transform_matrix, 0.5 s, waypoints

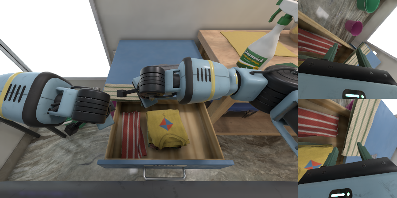R 533 39 169, 45 23 -86, 75 43 51, 60. L 449 178 169, 44 23 -87, 75 44 50, 59. Base. Head 0 52. Camera 207 0 570, 62 0 -79, 0 -100 0
right matrix: -0.486 0.747 0.453 0.533 0.874 0.427 0.234 0.039 -0.018 0.509 -0.860 0.169; gripper: 0.060
left matrix: -0.494 0.748 0.444 0.449 0.869 0.437 0.231 0.178 -0.021 0.500 -0.866 0.169; gripper: 0.059
base: 0.000 0.000 0.000
head: 0.000 0.906

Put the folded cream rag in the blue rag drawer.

right matrix: -0.108 0.665 0.739 0.533 0.994 0.076 0.077 0.030 -0.005 0.743 -0.670 0.142
left matrix: -0.118 0.669 0.734 0.510 0.993 0.086 0.081 0.192 -0.009 0.738 -0.675 0.143
